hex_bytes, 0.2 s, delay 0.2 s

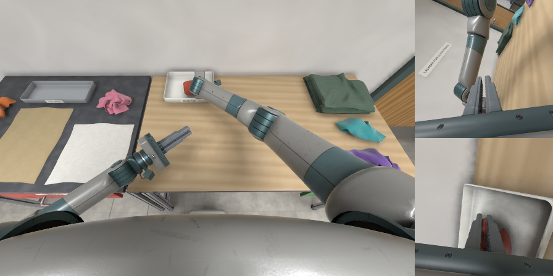R -35 675 742, -1 64 77, 0 77 -64, 10. L -77 542 342, 78 0 63, 33 85 -41, 7. Base. Head 0 60. Camera 1510, 0 87 50, 100 0 0

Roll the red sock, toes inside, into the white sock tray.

80382A7F5800800800F97800800800800800800EEA800800800800800
